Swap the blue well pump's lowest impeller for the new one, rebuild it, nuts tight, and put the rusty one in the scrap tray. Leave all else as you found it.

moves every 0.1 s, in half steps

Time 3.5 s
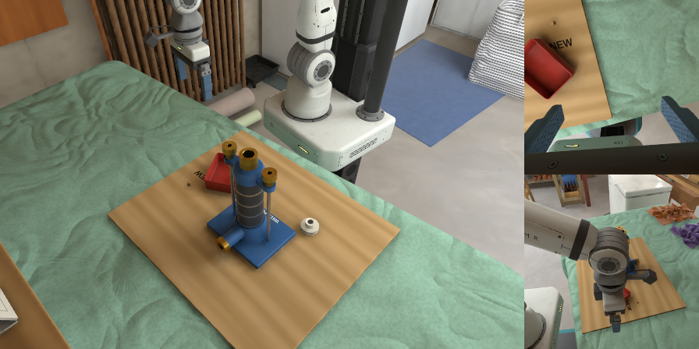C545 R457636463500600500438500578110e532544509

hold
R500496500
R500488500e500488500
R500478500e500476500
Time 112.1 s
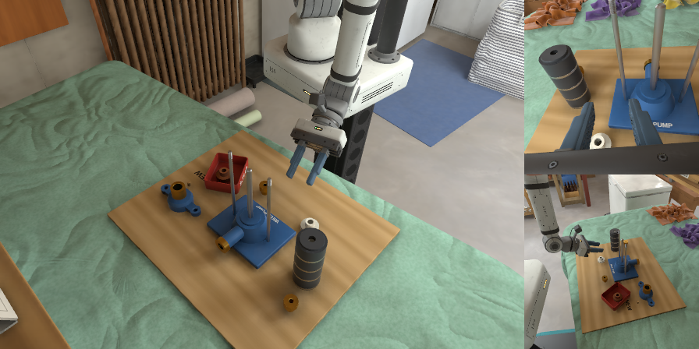C545 R520650395457549424415507552038e546528436

R513516504504494501500
R523532509508490501500
R532544510508488501500
R530544510508488501500
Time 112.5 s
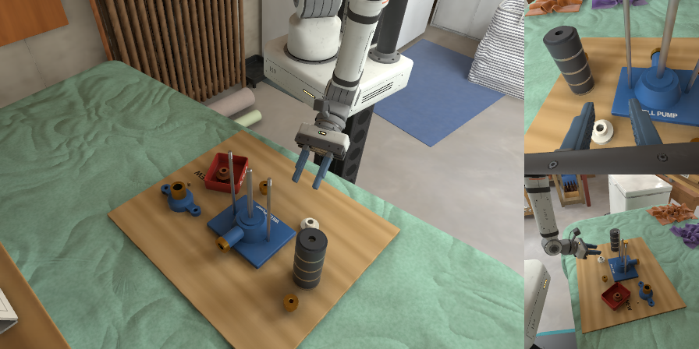C545 R525657397462552424412505547038e549533433

R517526506506492501500
R506508501
hold
hold
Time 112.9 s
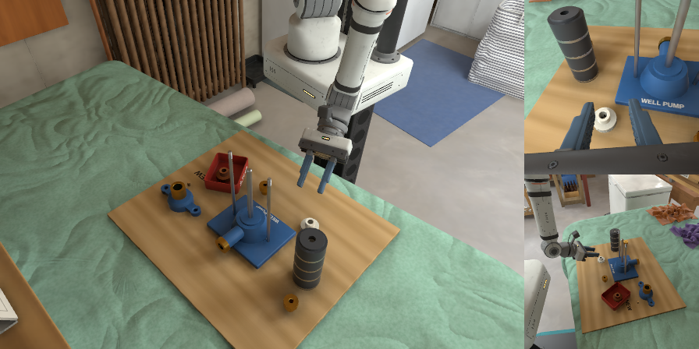C545 R527660397464554424410503544038e550536431

R504508499502506502500
R512516498504512503500
R524526497504520503500
R530532498504528499500
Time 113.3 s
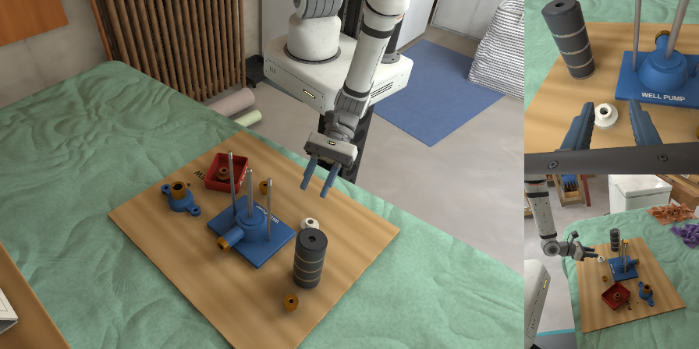C545 R530663397457555428414500552038e557538431

R532534498504530497500
R528534498504528497500
R513530492502520498500
R498524486502510498500
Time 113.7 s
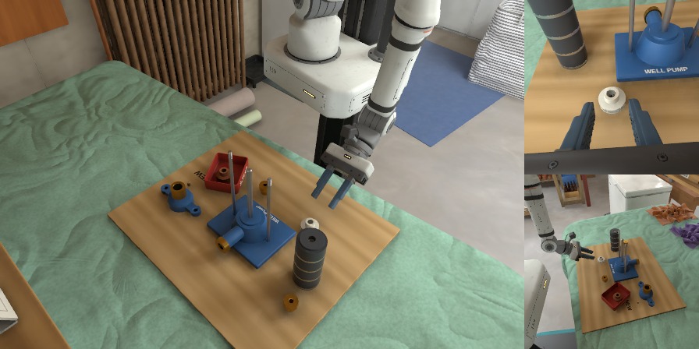C545 R535670396445557439425500567038e568544431

R492512489502504500500
hold
hold
R500500502
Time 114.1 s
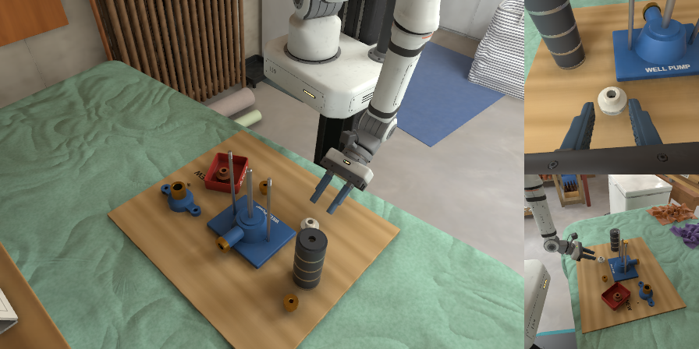C545 R534672395444557441428500569038e568545430

R498502498
R490508489
R483516480
R476522475
